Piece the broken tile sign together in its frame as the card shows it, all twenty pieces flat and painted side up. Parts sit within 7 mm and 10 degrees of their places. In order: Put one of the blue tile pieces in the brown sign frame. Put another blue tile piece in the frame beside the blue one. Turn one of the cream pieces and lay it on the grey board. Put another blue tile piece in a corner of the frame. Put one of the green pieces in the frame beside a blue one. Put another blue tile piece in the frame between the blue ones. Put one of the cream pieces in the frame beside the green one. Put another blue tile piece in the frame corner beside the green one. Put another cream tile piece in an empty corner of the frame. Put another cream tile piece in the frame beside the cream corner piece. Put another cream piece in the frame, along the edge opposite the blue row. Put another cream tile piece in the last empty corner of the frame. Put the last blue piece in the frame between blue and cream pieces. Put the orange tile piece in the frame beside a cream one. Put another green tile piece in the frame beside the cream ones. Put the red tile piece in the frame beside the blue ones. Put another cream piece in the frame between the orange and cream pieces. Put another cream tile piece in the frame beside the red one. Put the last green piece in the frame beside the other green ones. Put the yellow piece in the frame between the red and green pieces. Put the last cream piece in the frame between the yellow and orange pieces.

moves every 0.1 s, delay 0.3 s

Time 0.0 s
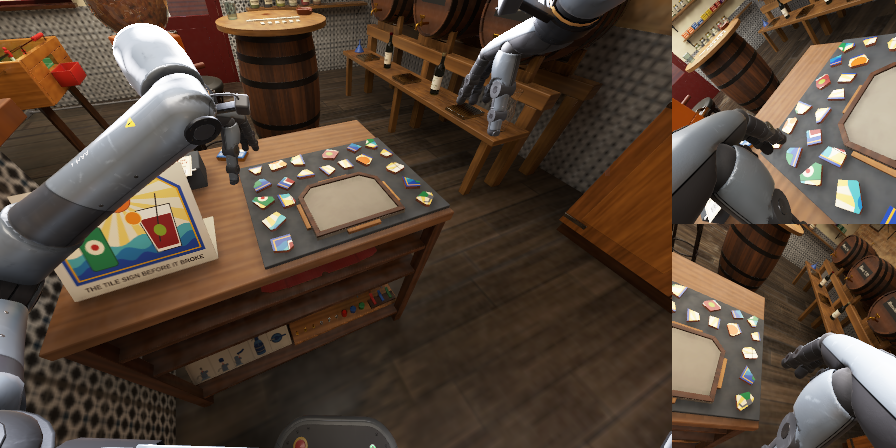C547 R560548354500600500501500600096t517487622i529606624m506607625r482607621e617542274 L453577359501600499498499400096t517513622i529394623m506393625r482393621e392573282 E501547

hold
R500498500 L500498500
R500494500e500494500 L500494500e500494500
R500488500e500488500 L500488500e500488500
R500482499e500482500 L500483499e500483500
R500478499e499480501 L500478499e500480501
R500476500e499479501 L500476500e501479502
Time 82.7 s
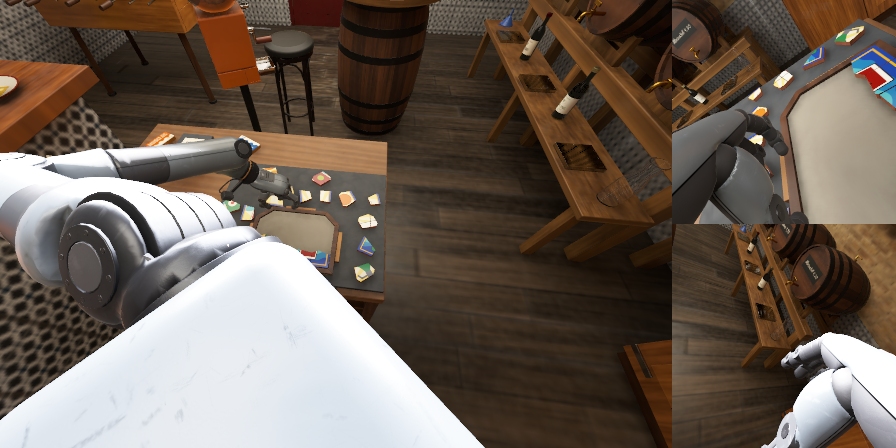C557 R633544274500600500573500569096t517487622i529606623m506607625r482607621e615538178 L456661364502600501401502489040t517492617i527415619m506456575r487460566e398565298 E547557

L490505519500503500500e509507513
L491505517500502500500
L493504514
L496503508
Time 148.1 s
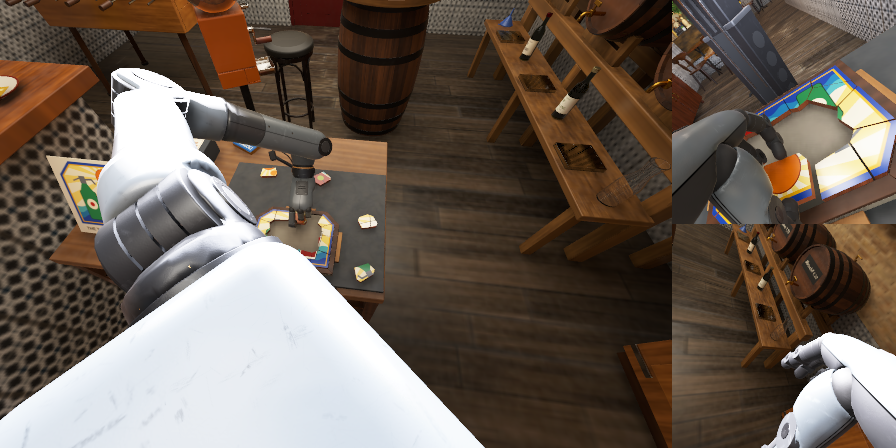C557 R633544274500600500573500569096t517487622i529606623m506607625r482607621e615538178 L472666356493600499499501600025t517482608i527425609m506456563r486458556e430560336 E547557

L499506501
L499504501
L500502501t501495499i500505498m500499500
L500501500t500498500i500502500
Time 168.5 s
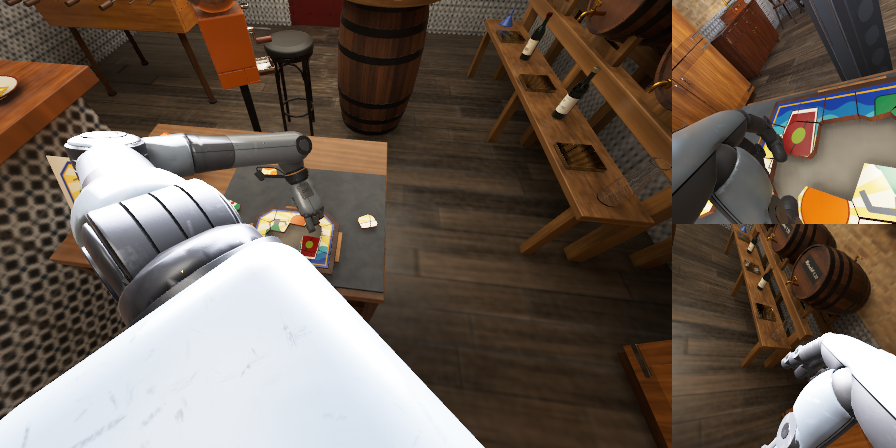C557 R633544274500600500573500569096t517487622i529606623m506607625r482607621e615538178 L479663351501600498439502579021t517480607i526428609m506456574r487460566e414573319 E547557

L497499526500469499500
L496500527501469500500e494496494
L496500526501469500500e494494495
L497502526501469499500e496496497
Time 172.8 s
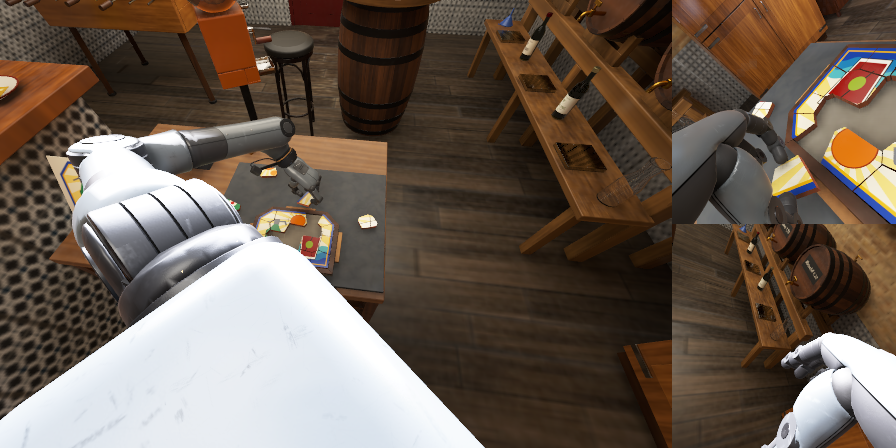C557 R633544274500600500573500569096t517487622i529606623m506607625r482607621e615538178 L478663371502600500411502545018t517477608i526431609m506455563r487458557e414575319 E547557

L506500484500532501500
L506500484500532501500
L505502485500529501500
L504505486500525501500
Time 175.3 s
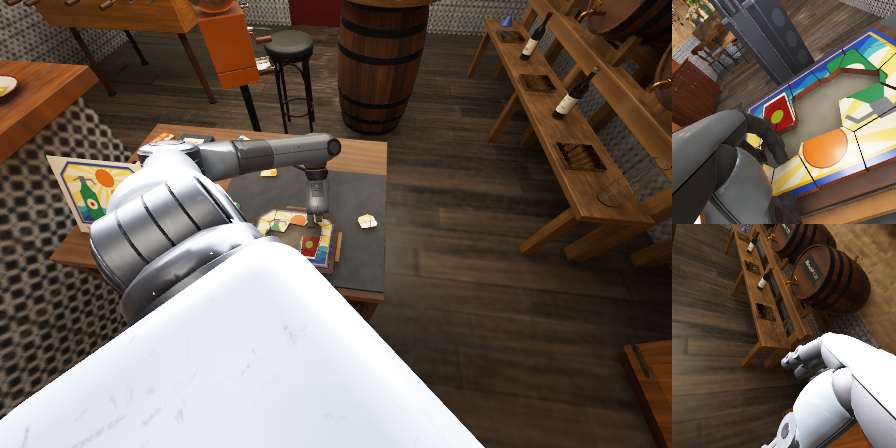C557 R633544274500600500573500569096t517487622i529606623m506607625r482607621e615538178 L484669357500600498490502599018t517477608i526431609m506455563r486457557e429584327 E547557

L500499500m500501506r500501505
L500495499m500502507r500501505
L502491499t500502500i500497500m500501507r500501506
L511486499500497500500t500505500i501494500m500500506r500501505e500493504
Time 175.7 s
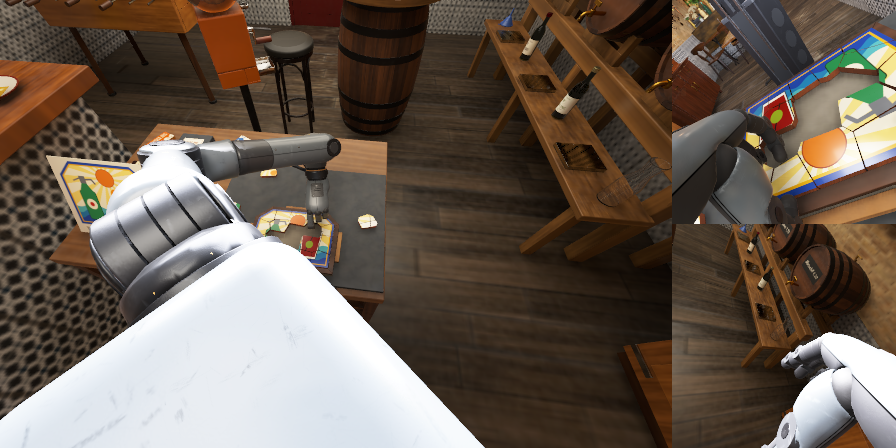C557 R633544274500600500573500569096t517487622i529606623m506607625r482607621e615538178 L484669357500600498490502599021t517480608i526428609m506455563r487458557e429584327 E547557

L523484500500494500500r500500504
L537490500500491500500m500499503
L548497499500489500500r500500501
L553500499500487500500r500500501
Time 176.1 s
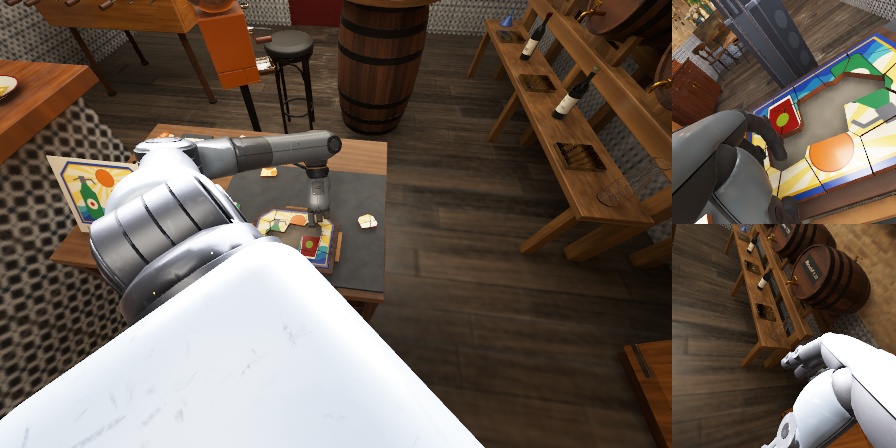C557 R633544274500600500573500569096t517487622i529606623m506607625r482607621e615538178 L486666356500600498488502599024t517482608i526426609m506457572r487460564e429582328 E547557

L553500499500487499500
L548505499500488499500
L542510499500490499500
L531510499500492499500
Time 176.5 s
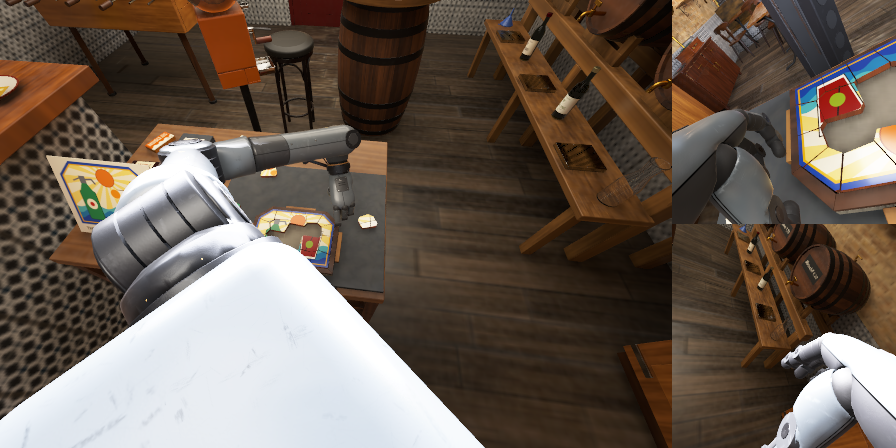C557 R633544274500600500573500569096t517487622i529606623m506607625r482607621e615538178 L505663356500600498473502596029t517485608i527422609m506456575r487460566e437587331 E547557

L520507499501495499500
L510504500
L502501500500499500500
hold
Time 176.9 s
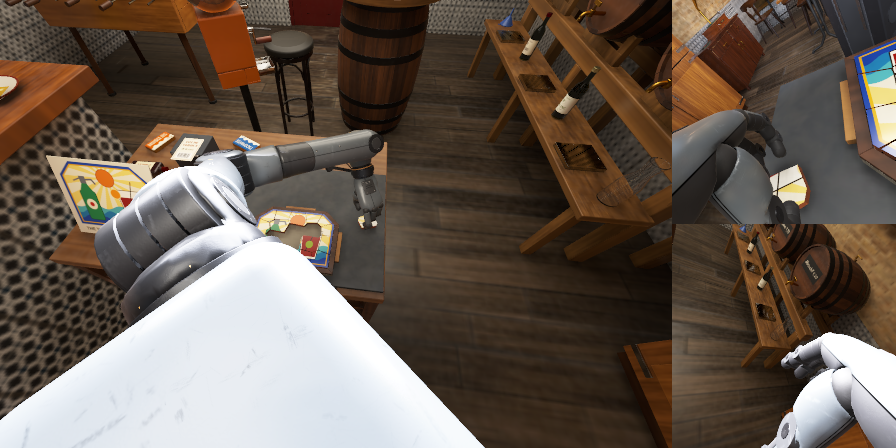C557 R633544274500600500573500569096t517487622i529606623m506607625r482607621e615538178 L523666356500600497459503591029t517485608i527422609m506456575r487460567e448593332 E547557

hold
L500500500
hold
L501503500
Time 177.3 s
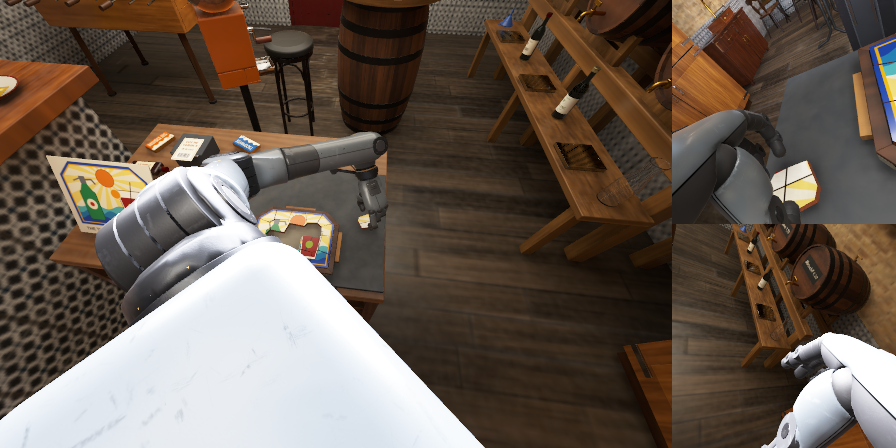C557 R633544274500600500573500569096t517487622i529606623m506607625r482607621e615538178 L526667356500600498457502590029t517485608i527422609m506456575r487460567e450594332 E547557

L501509499
L501512499500501500500
L501510500
L500506501
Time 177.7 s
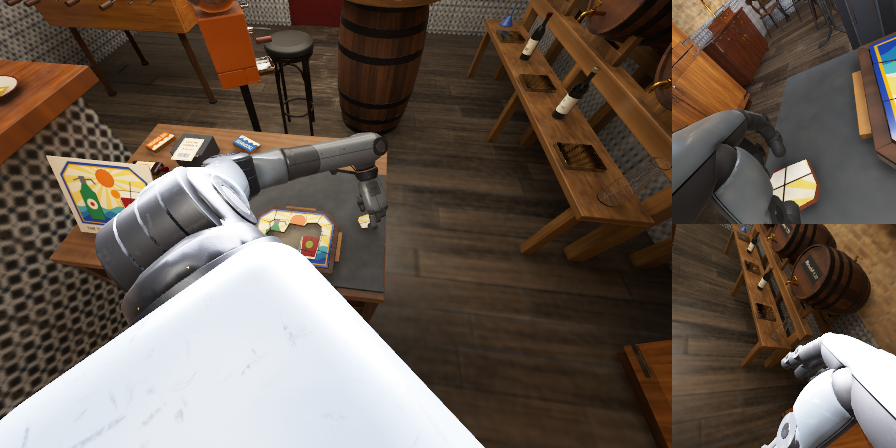C557 R633544274500600500573500569096t517487622i529606623m506607625r482607621e615538178 L526668356500600498457502590029t517485608i527422609m506456575r487460567e450594332 E547557

hold
hold
Lt500497500i500502500
Lt500495500i500505500
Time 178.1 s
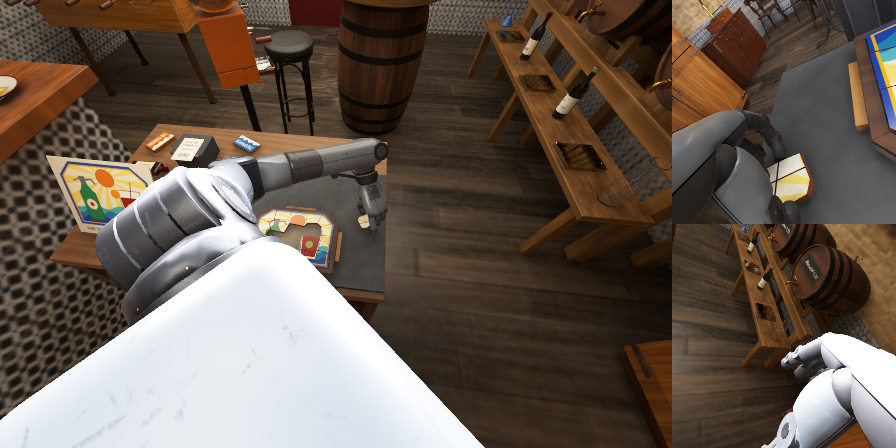C557 R633544274500600500573500569096t517487622i529606623m506607625r482607621e615538178 L526672355500600498458502591029t517485608i527422609m506456575r487460567e452595331 E547557

hold
Lt500496500i500505500
Lt500501500i500501500
Lt500499499i500503498m500500499r500500499
Lt501496499i500506498m500500497r500500497
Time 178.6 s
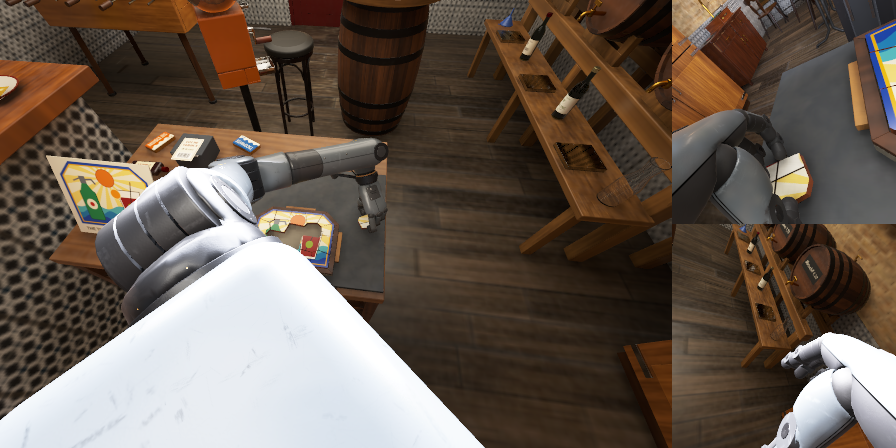C557 R633544274500600500573500569096t517487622i529606623m506607625r482607621e615538178 L526672355500600498458502591024t517481608i526426610m506456575r487460567e452595331 E547557

Lt501494499i500506498
Lm500500497r500500497
Lt501493499i500507498m500500497r500500497
Lm500500497r500500497
L500494499m500500497r500500497
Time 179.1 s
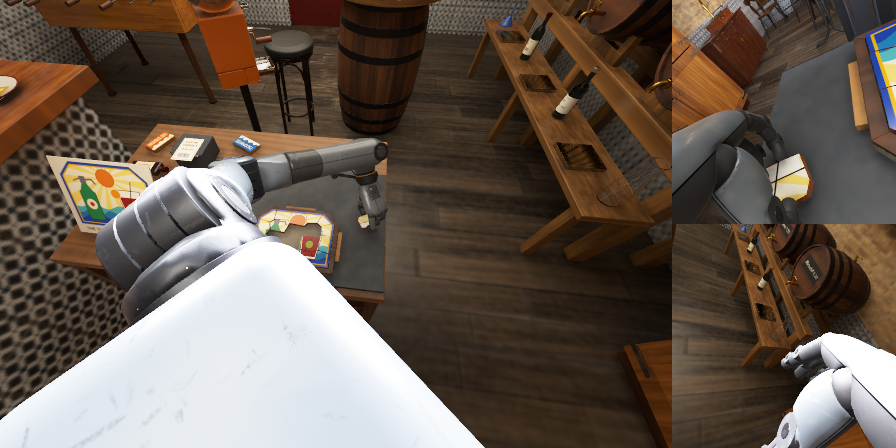C557 R633544274500600500573500569096t517487622i529606623m506607625r482607621e615538178 L526672355500600498458502591024t517482608i526426609m506456572r487460564e452595331 E547557

L498487499
L489481497500503500500t501493498m500500497r500500497
L476480494500506500500
L461484490500510500500
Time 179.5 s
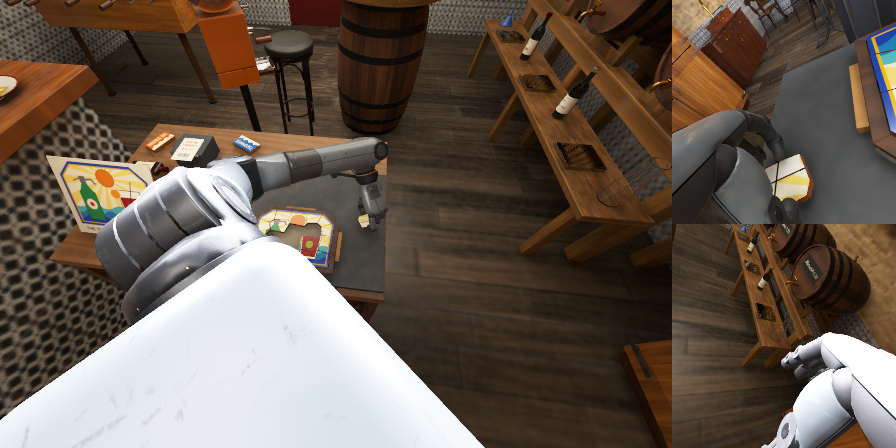C557 R633544274500600500573500569096t517487622i529606623m506607625r482607621e615538178 L526670355500600498458502591024t517482608i526426609m506456569r487460561e451595331 E547557

L450490488500513500500m500500497r500499498
L445495487499514500500e464478494
L446499487499514501500
L450502488500514501500m500499499r500498499
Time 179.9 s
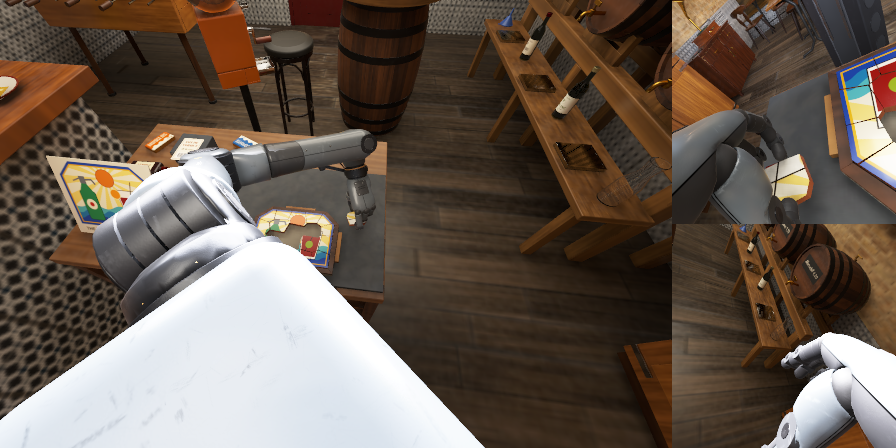C557 R633544274500600500573500569096t517487622i529606623m506607625r482607621e615538178 L514663352501600499468502595024t517482608i526426609m506456566r487460558e441590331 E547557

L456503489500512501500
L468504492499509501500
L479505495499506500500
L490504498
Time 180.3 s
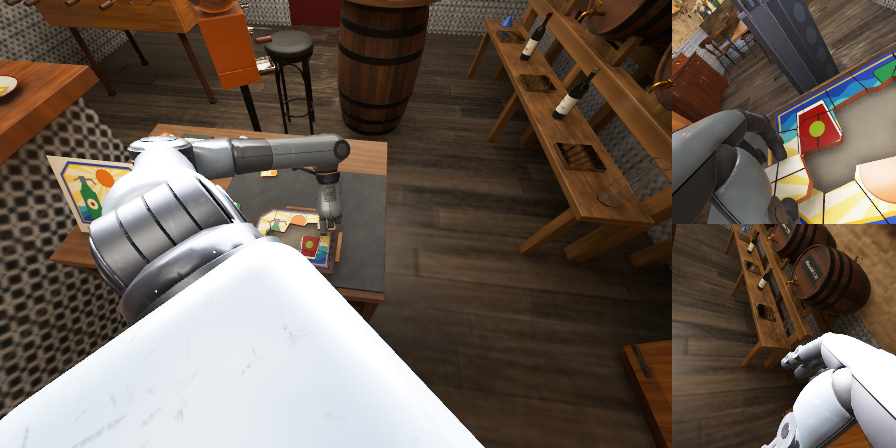C557 R633544274500600500573500569096t517487622i529606623m506607625r482607621e615538178 L491663347500600499487501599024t517482608i526426609m506455564r486458556e427581327 E547557

hold
L500500500500500501500
hold
L500500500
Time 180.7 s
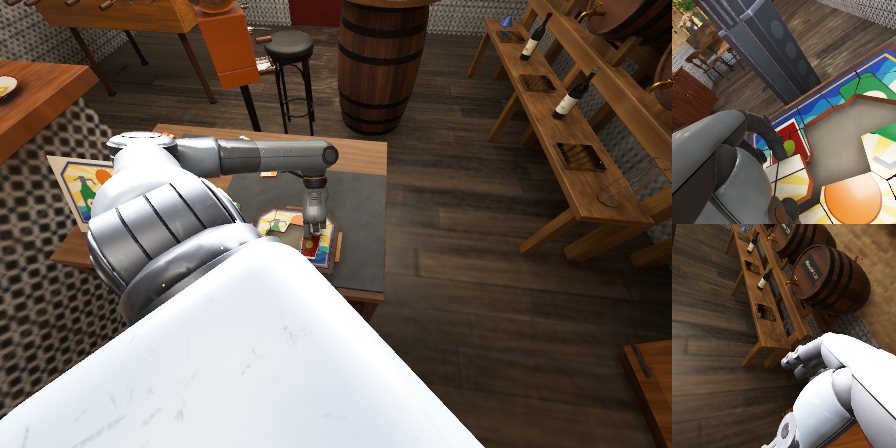C557 R633544274500600500573500569096t517487622i529606623m506607625r482607621e615538178 L483664345501600498494502600025t517482608i526426609m506455563r486457556e422578325 E547557

L499502501
L498505502
L498506501
L499506500
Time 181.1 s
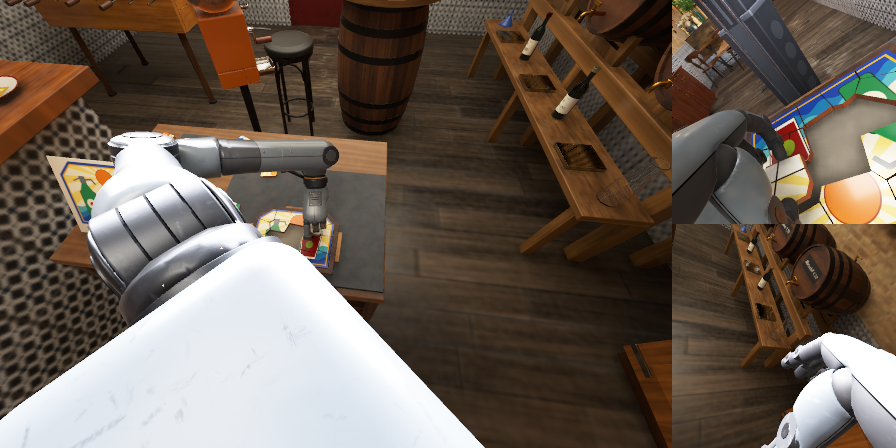C557 R633544274500600500573500569096t517487622i529606623m506607625r482607621e615538178 L483665346500600498494502600025t517482608i526426609m506455563r486457556e422578325 E547557

L500505500
L501504500
L501502500
L500502500t501495499i499505499
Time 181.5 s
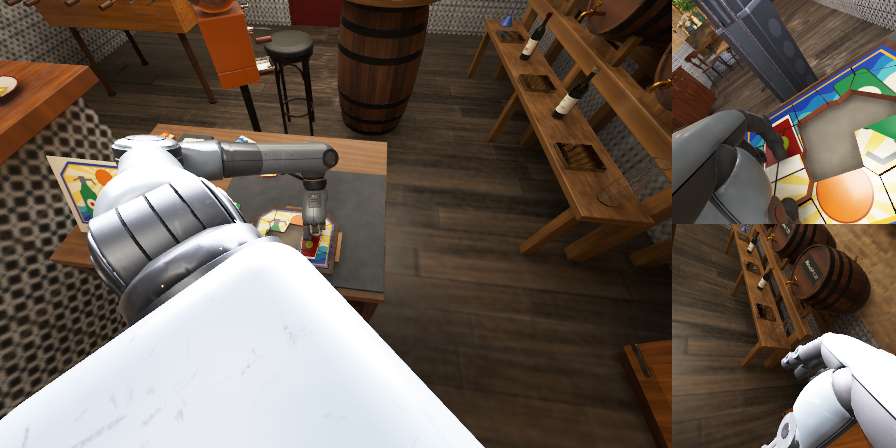C557 R633544274500600500573500569096t517487622i529606623m506607625r482607621e615538178 L483667346500600498494502600025t517482608i526426609m506455563r486457556e423579325 E547557

L500501500t501498500i500502500
Lt500501500i500499500
Lt500502500i500498500
Lt500503500i500497500
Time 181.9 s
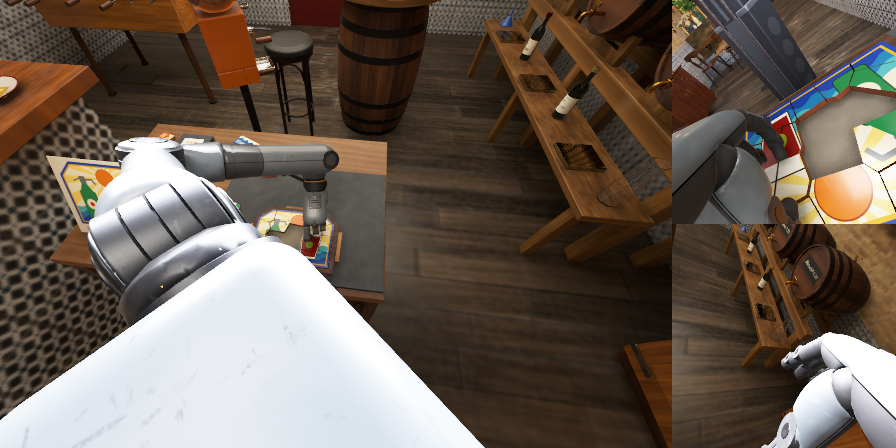C557 R633544274500600500573500569096t517487622i529606623m506607625r482607621e615538178 L483668346500600498494502600025t517482608i526426610m506455563r486457556e423580325 E547557

Lt500502500m500501504r500501503
L500499500m500500506r500501505
L500496500m500500506r500501505
L498491500t500501500i500499499m500500506r500501505
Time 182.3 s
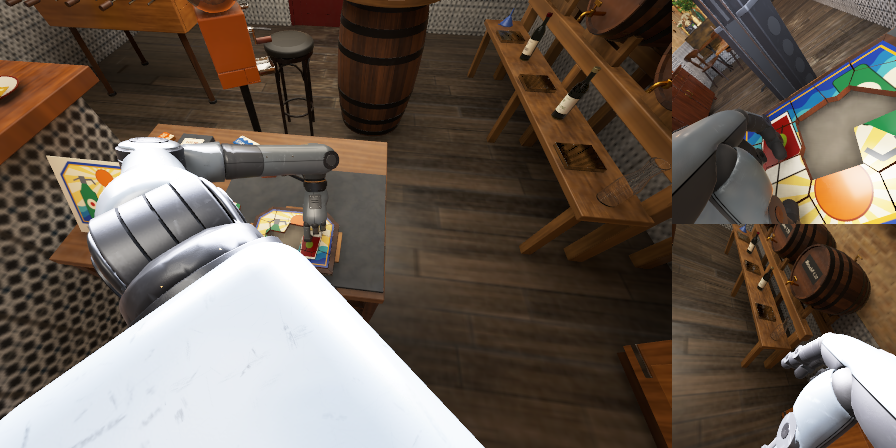C557 R633544274500600500573500569096t517487622i529606623m506607625r482607621e615538178 L483668346500600498494502600028t517484608i527424610m506455563r486457556e423580325 E547557

L488488503500501500500m500501505r500501505
L476487508500502500500m500501505r500501505
L461492513500503500500
L449497517500504500500r500501502
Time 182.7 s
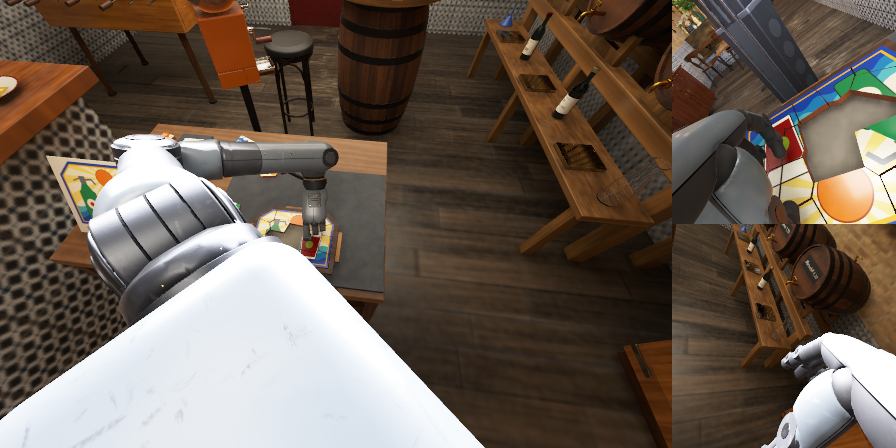C557 R633544274500600500573500569096t517487622i529606623m506607625r482607621e615538178 L482666346500600498495502600029t517485608i527423609m506456571r487459562e423579325 E547557

L444500519500505500500
L445500520500505500500
L445500520500505500500
L444500519500505501500
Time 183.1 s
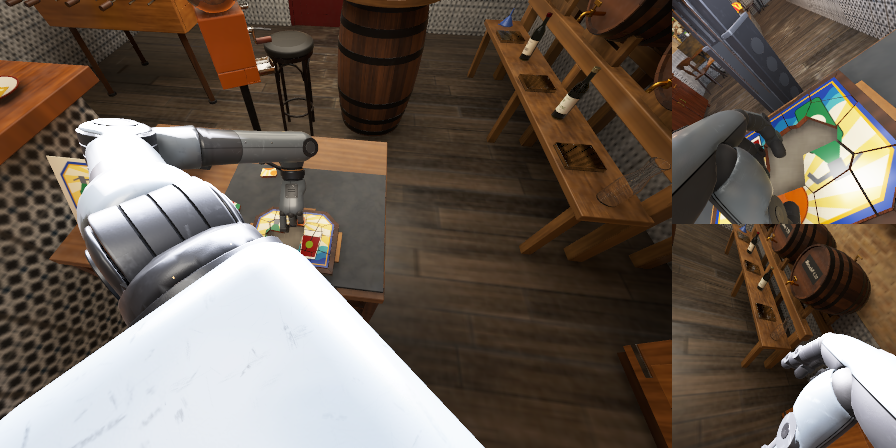C557 R633544274500600500573500569096t517487622i529606623m506607625r482607621e615538178 L464663352500600498499502600029t517485608i527423609m506456575r487460567e417571324 E547557

L444499519500506501500e497491499
L445500519500505501500e499495500
L449505518500505501500e502503501
L455509516501504501500
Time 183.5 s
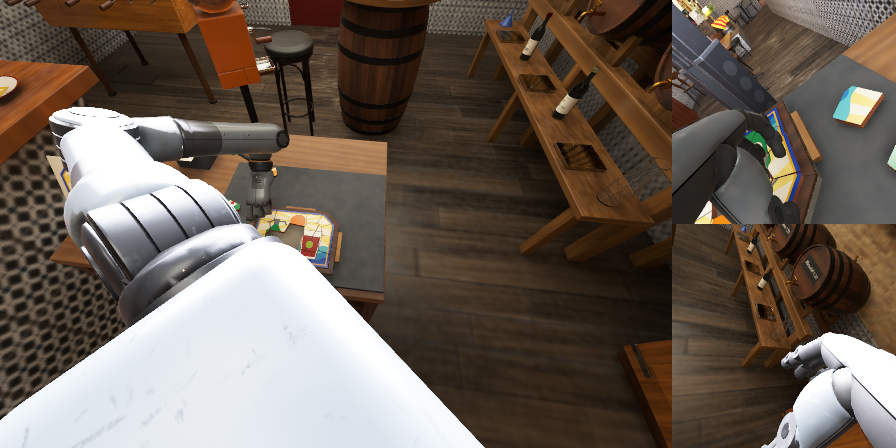C557 R633544274500600500573500569096t517487622i529606623m506607625r482607621e615538178 L440663360500600498507502600029t517485608i527423609m506456575r487460567e414565322 E547557

L467509512501503500500
L479507507
L490504503500501501500
hold
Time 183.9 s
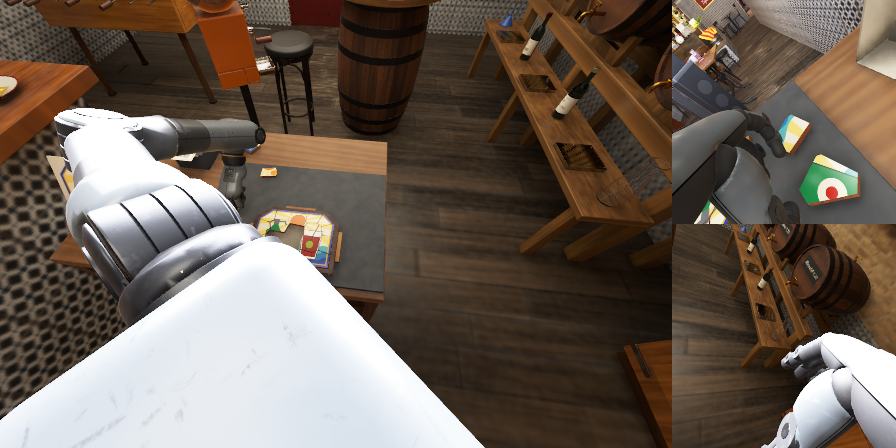C557 R633544274500600500573500569096t517487622i529606623m506607625r482607621e615538178 L419665367500600498513502599029t517485608i527423609m506456575r487460567e414566322 E547557

hold
L500500500
L500501500
L499507499
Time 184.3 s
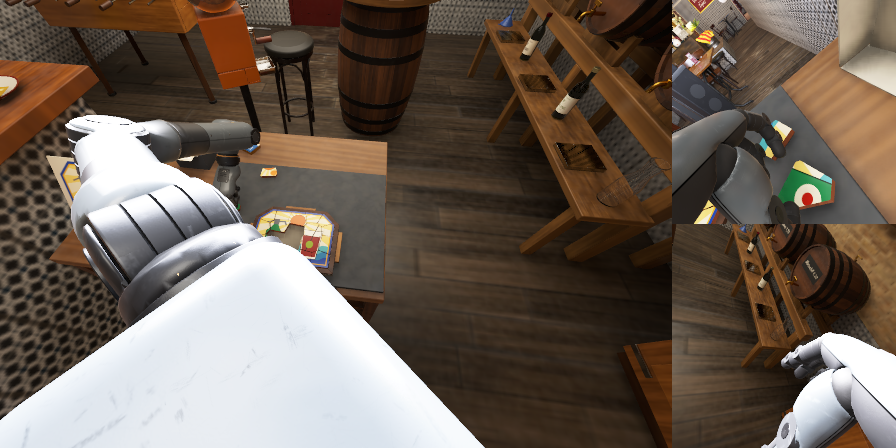C557 R633544274500600500573500569096t517487622i529606623m506607625r482607621e615538178 L415667368500600498515502599029t517485608i527423609m506456575r487460567e415569322 E547557

L498513497
L498514498
L500510499t501498499i500503500
L500504500t500496499i499505500
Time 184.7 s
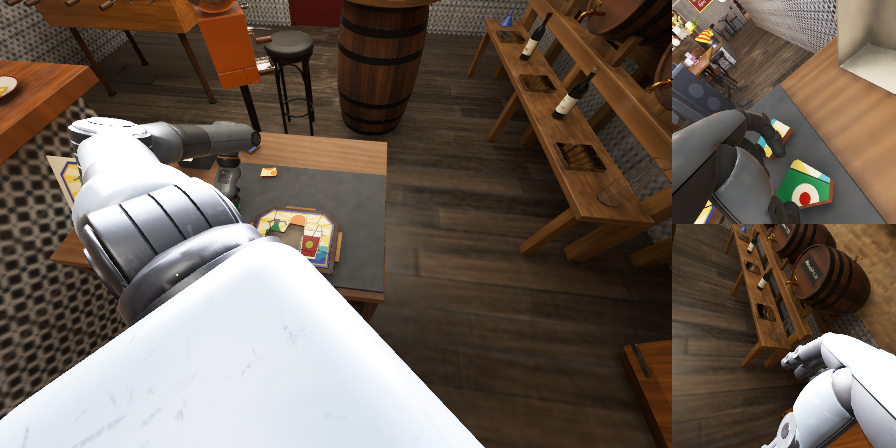C557 R633544274500600500573500569096t517487622i529606623m506607625r482607621e615538178 L414669368500600498515502599029t517485608i527423609m506456575r487460567e416570322 E547557

Lt500495500
L500500500t500497500i500501500
Lt501498500i500502499
Lt501496499i500505498m500500497r500500497
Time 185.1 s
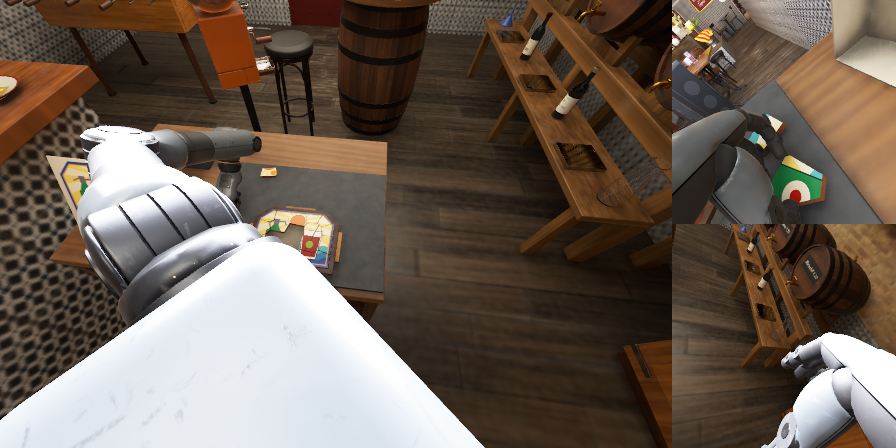C557 R633544274500600500573500569096t517487622i529606623m506607625r482607621e615538178 L414672368500600498515502599026t517484607i527425609m506456575r487460567e417573322 E547557

Lt501494499i500507498
Lm500500497r500500497
L500499500t501493499m500500497r500500497
L500493500m500500497r500500497
L501487499500498500500m500500497r500500497
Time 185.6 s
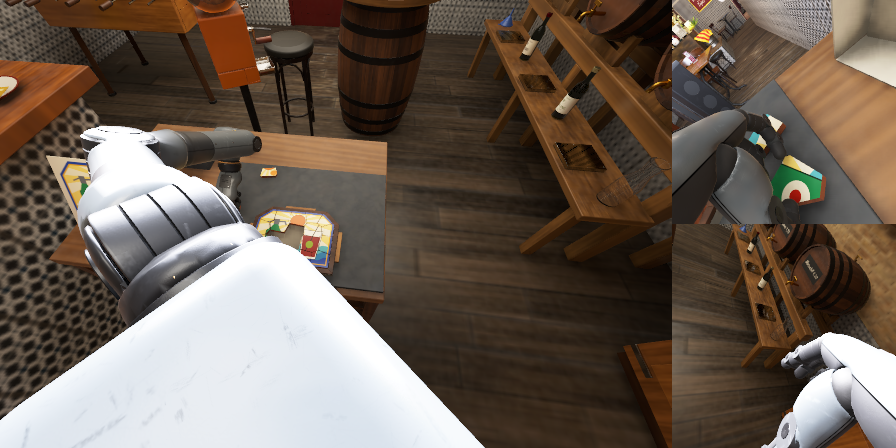C557 R633544274500600500573500569096t517487622i529606623m506607625r482607621e615538178 L414672368500600498515502599026t517483608i527425609m506456572r487460564e417573322 E547557

L504482497500493500500
L508480494500487500500m500500497r500500497
L513484491500478500500
L516490489500472499500
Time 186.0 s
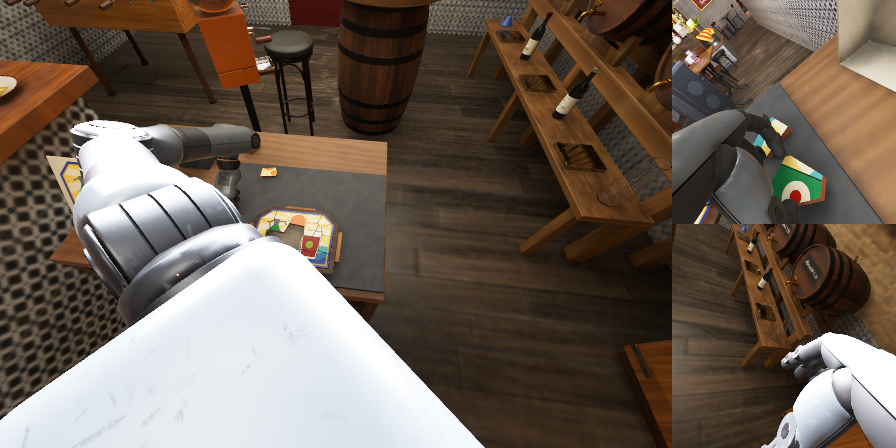C557 R633544274500600500573500569096t517487622i529606623m506607625r482607621e615538178 L415669367500600498512502599026t517483608i527425609m506456569r487460561e416571322 E547557

L517495488500469499500m500500497r500499498
L518499488499468499500e491490491
L518500487499468499500
L518500487500468499500m500499499r500498499
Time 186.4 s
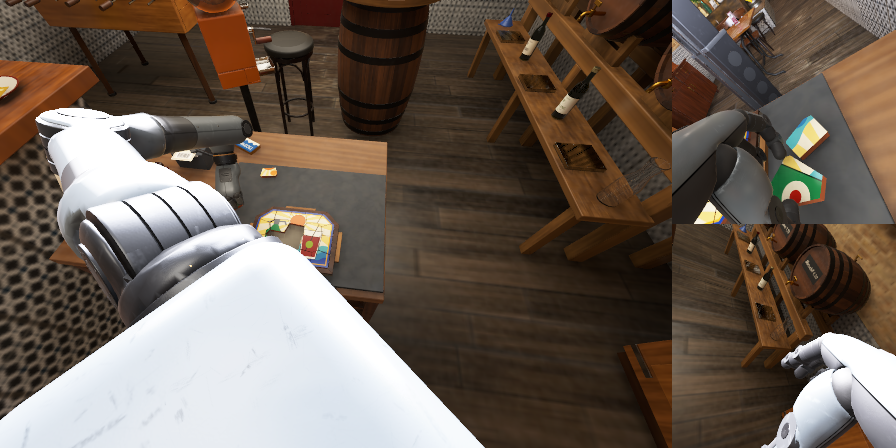C557 R633544274500600500573500569096t517487622i529606623m506607625r482607621e615538178 L420663364500600499478501598026t517483608i527425609m506456566r487460558e411564320 E547557

L518500487500468499500
L518501487500468499500
L518501487500468499500e487486482
L518501487500468499500e488487482
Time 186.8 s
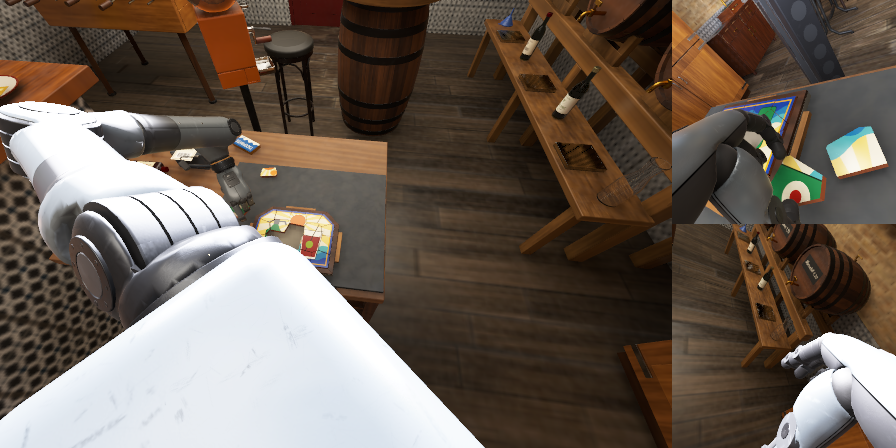C557 R633544274500600500573500569096t517487622i529606623m506607625r482607621e615538178 L428663358500600499436501577026t517483608i527425609m506456564r487458557e407560315 E547557

L518500487500468499500e485494474
L518500486500468499500e481506461
L517500487500468499500e482511457
L517500487500468499500e485508457
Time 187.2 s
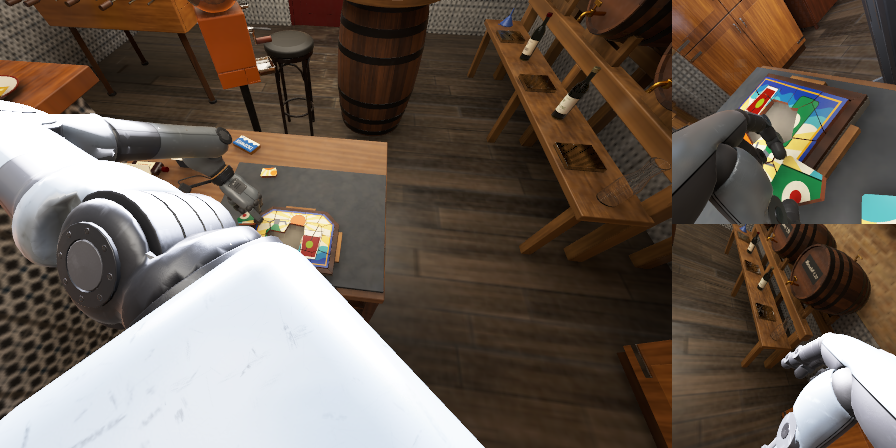C557 R633544274500600500573500569096t517487622i529606623m506607625r482607621e615538178 L435663353501600499408501539026t517483608i527425609m506455564r486457556e402554308 E547557

L517500487500469499500e488512454
L517500488501469500500e492523446
L518500488501468500500e497529440
L518500487501469499500e504532442
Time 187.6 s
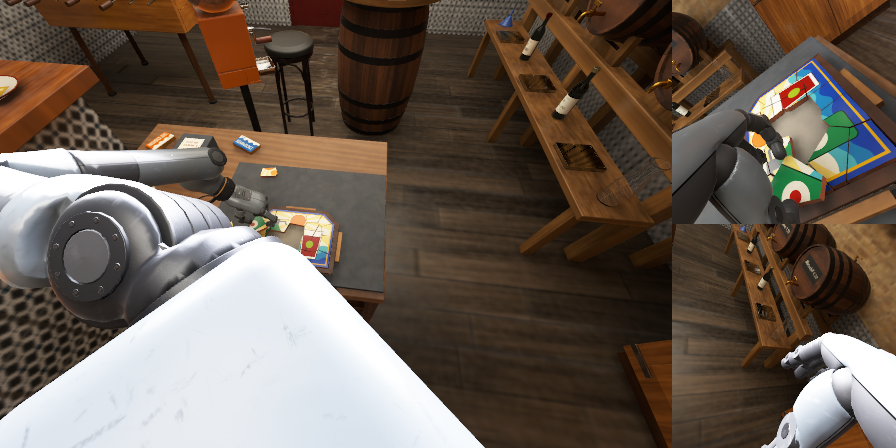C557 R633544274500600500573500569096t517487622i529606623m506607625r482607621e615538178 L443663348502600499400501492026t517483608i527425609m506455564r486457556e395556291 E547557

L516501489501471499500e513539443
L514503491501474500500e521543447
L511505494501481500500e522535460
L508504496500488500500
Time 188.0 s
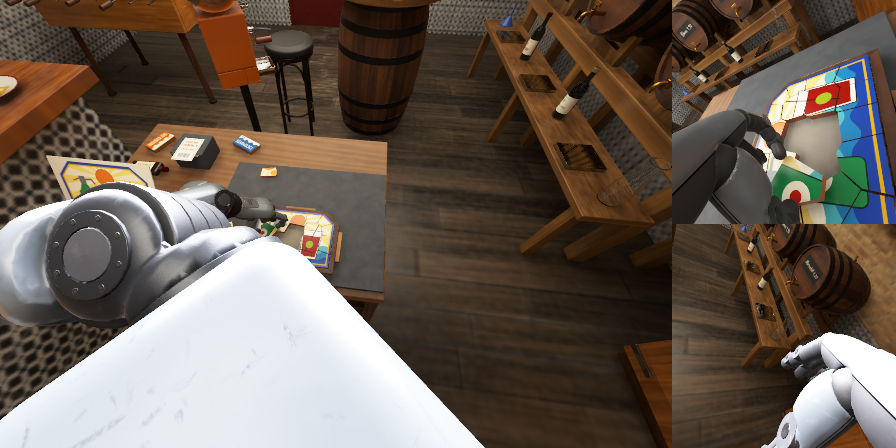C557 R633544274500600500573500569096t517487622i529606623m506607625r482607621e615538178 L450663343502600500414502449026t517483608i527425609m506455564r486457556e393567268 E547557

L504503498500494500500
hold
hold
hold
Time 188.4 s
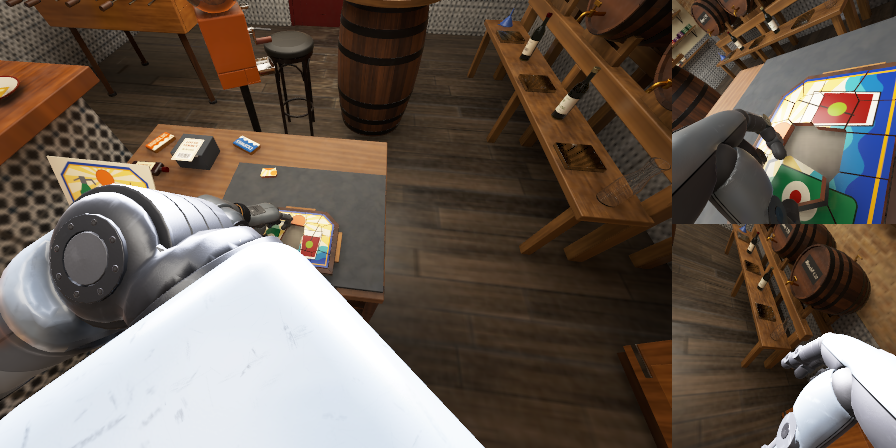C557 R633544274500600500573500569096t517487622i529606623m506607625r482607621e615538178 L454665341502600501430502429026t517483608i527425609m506455564r486457556e401582251 E547557

L499502501
L498504502
L499505502
L499506501
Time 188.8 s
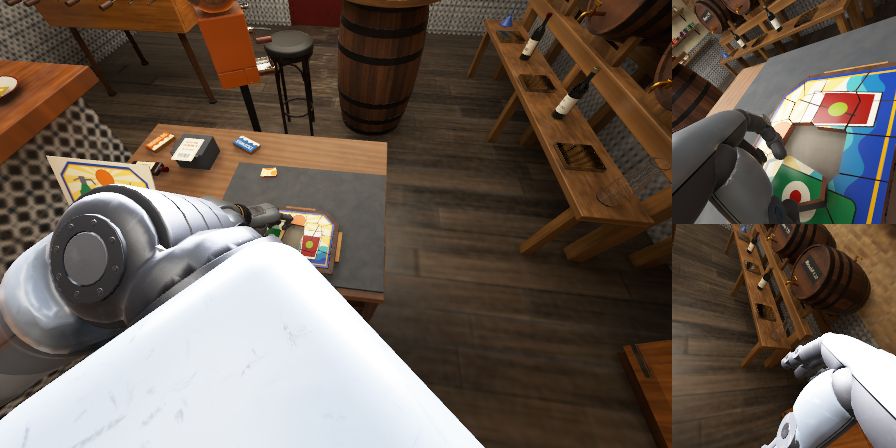C557 R633544274500600500573500569096t517487622i529606623m506607625r482607621e615538178 L454665341502600502430502428026t517483608i527425609m506455564r486457556e402583250 E547557

L499505500
L499504500
L499503500
L499502500t501495499i499505499
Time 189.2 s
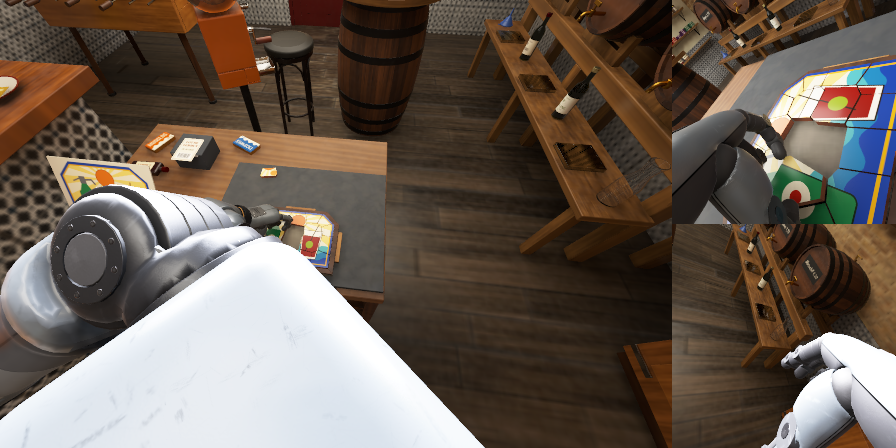C557 R633544274500600500573500569096t517487622i529606623m506607625r482607621e615538178 L454667341502600501430502428026t517483608i527425609m506455564r486457556e402583251 E547557

Lt501498500i500502500
Lt500501500i500499500
Lt500502500i500498500
Lt500503500i500497500
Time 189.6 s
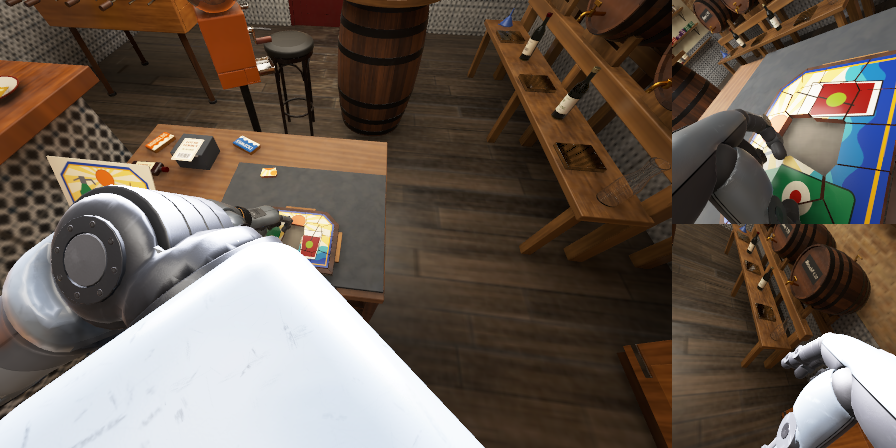C557 R633544274500600500573500569096t517487622i529606623m506607625r482607621e615538178 L453668341502600501430502428026t517483608i527425609m506455564r486457556e402584251 E547557

Lt500502500i500498500m500501503r500501503
Lm500501507r500501505
L500496499m500502507r500501505
L499491499500499500500m500500506r500501505
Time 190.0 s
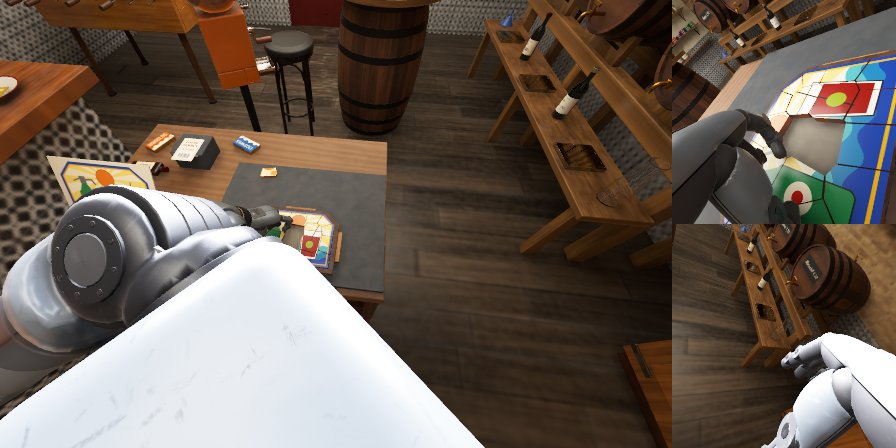C557 R633544274500600500573500569096t517487622i529606623m506607625r482607621e615538178 L453668341502600501430502428030t517485608i527423609m506455564r486457556e403584251 E547557

L494488501500494500500t500499500m500500504r500501505
L488488502500488500500m500499503r500501504
L480492504500481500500m500500502r500501503
L473497505500475500500m500500502
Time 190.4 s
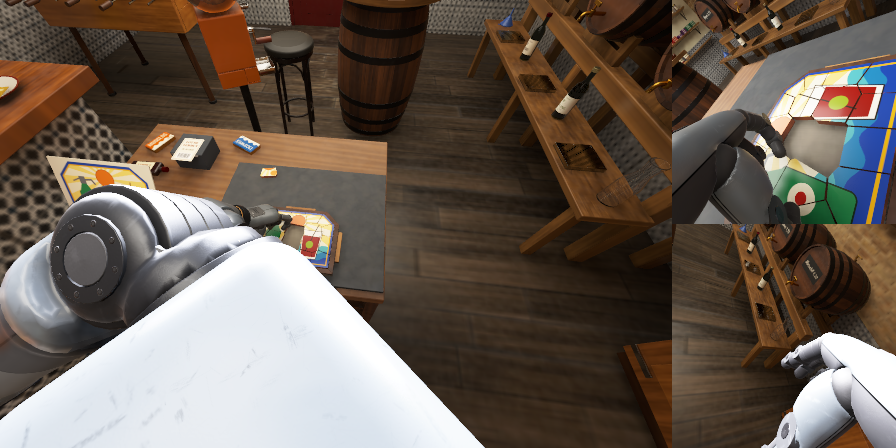C557 R633544274500600500573500569096t517487622i529606623m506607625r482607621e615538178 L453666341502600501431502427029t517486608i527423609m506457572r487459563e402583250 E547557

L471499506500473500500r500500501
L470500506500472500500
L470500506501472501500
L470500505501472501500
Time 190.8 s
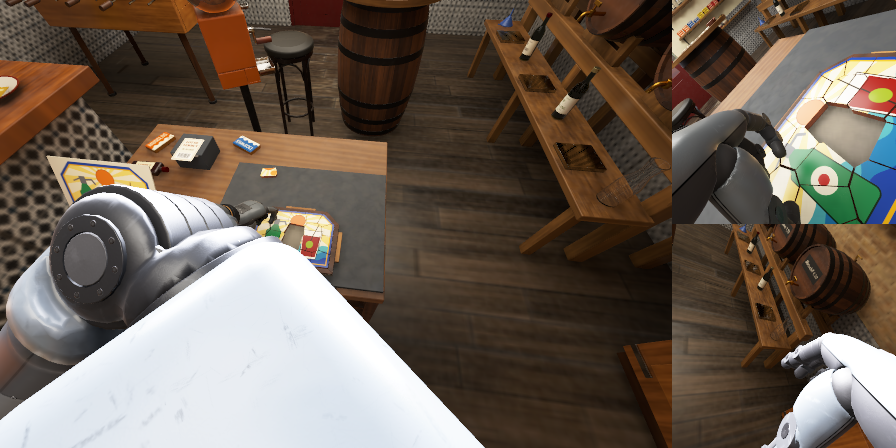C557 R633544274500600500573500569096t517487622i529606623m506607625r482607621e615538178 L443663343501600501457502410028t517485608i527423609m506457574r487460566e409588241 E547557

L470500505500472500500
L470500505500472500500e527521500
L470503506500472500500e516515504
L471506506500473501500e508511508
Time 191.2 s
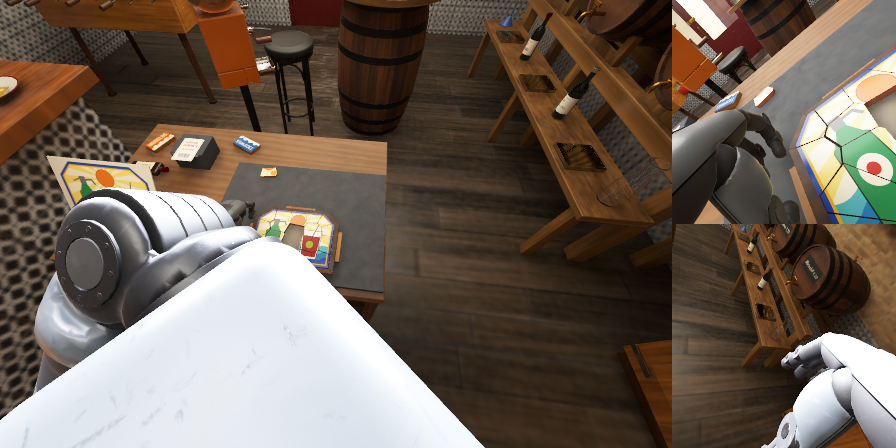C557 R633544274500600500573500569096t517487622i529606623m506607625r482607621e615538178 L431663345501600502497502400028t517485608i527423609m506457575r487460567e424598233 E547557

L473507505500474501500e502508510
L476507505500477500500e503508510
L483506504501483500500e503507509
L489504502501490501500e501504506
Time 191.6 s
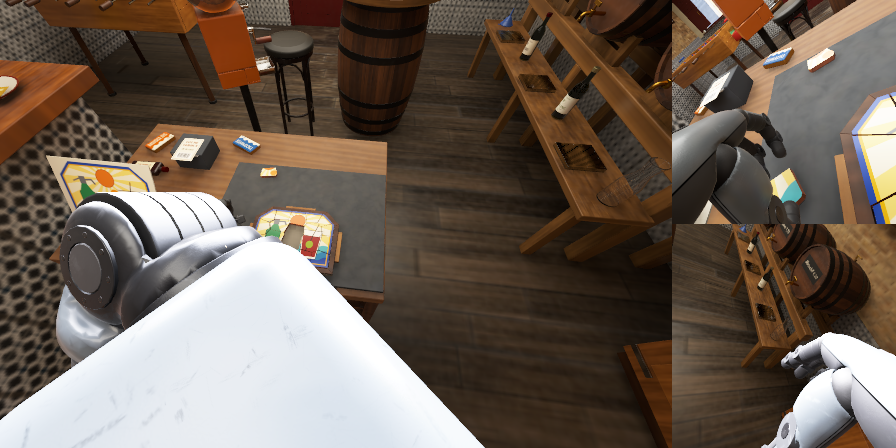C557 R633544274500600500573500569096t517487622i529606623m506607625r482607621e615538178 L418665346500600501537501407028t517485608i527423609m506457575r487460567e431604234 E547557

L495502501500495501500e500502503
hold
hold
hold
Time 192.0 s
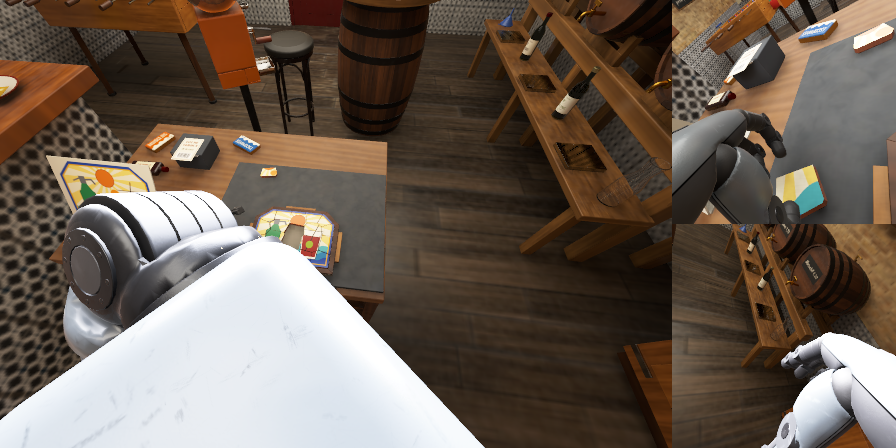C557 R633544274500600500573500569096t517487622i529606623m506607625r482607621e615538178 L412667347499600502556502417028t517485608i527423609m506457575r487460567e432607238 E547557

L502504498e498498498
L503507496e497497497
L502509497e496497498
L501509499e495497500
L500509500
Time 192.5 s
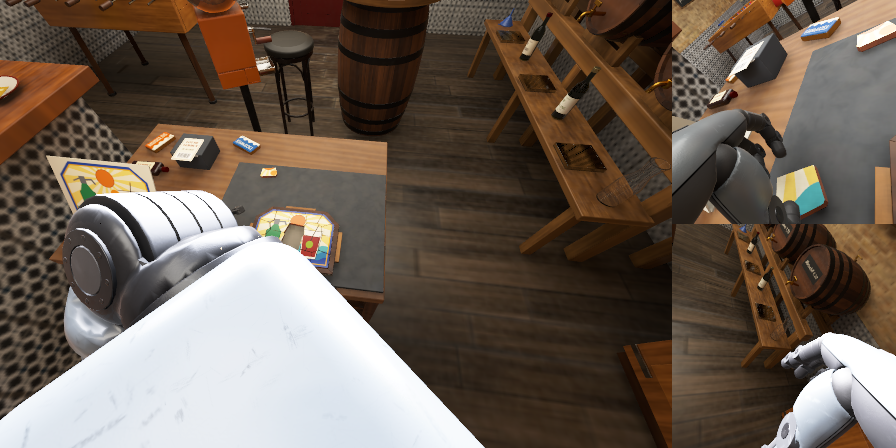C557 R633544274500600500573500569096t517487622i529606623m506607625r482607621e615538178 L412668347499600502557502418028t517485608i527423609m506457575r487460567e432607238 E547557

L500508500
L500504500
L500501500
hold
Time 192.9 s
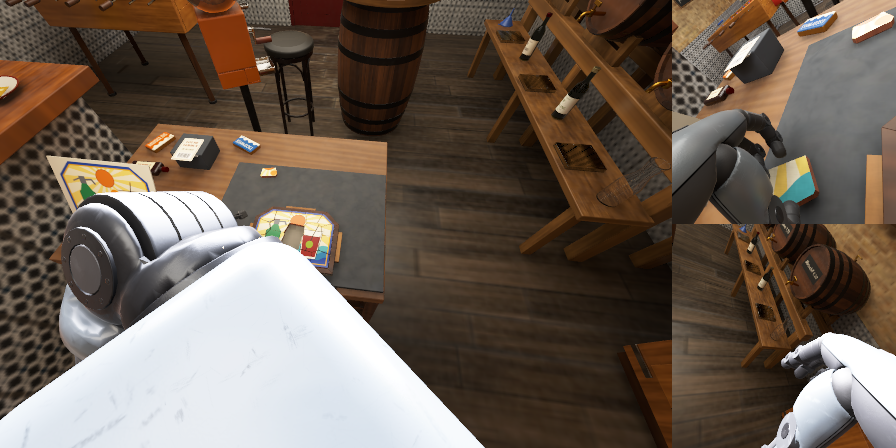C557 R633544274500600500573500569096t517487622i529606623m506607625r482607621e615538178 L413672346499600502557502418028t517485608i527423609m506457575r487460567e430606238 E547557

Lt500497499i500502499
Lt500495499i499504499
Li499505500
Lt500496500i499505500
Lt500501500i500500501
